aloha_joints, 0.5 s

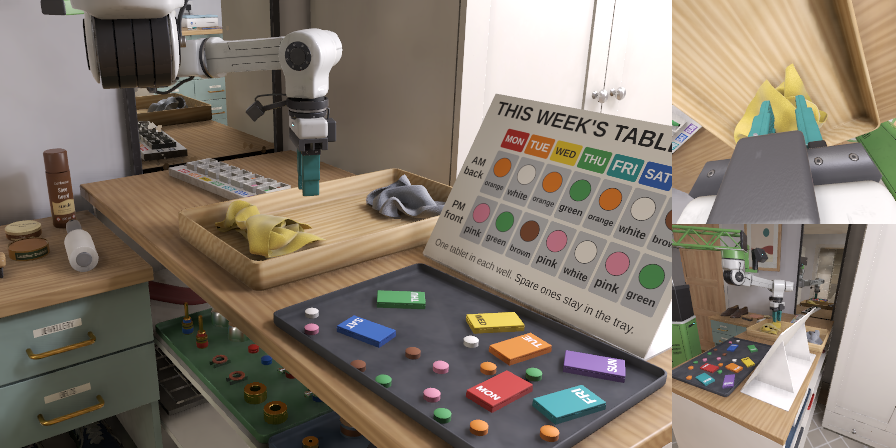R joints -47 80 91 130 -82 -96 -35, 619 -85 112, 0 0 -100, -73 -68 -1, 30. Torso joints 446. Base. Camera -363 -707 464, 81 47 -34, 50 -87 0
[-0.824, 1.390, 1.585, 2.262, -1.423, -1.680, -0.614, 0.32, 0.446, 0.000, 0.000, 0.000]

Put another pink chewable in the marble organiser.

[-0.343, 1.400, 1.600, 2.319, -1.431, -1.662, -1.154, 0.32, 0.446, 0.000, 0.000, 0.000]
